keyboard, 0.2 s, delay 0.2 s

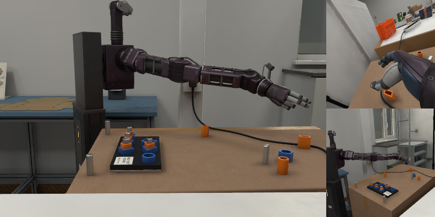R 471 157 964, 90 42 -8, -9 1 -100, 51, tips 12 8 104, 20 71 105, 5 71 106, -8 34 55, -18 33 50. Base. Camera 321, 0 19 98, 100 -1 0

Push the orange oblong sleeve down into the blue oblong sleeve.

> f14 s1
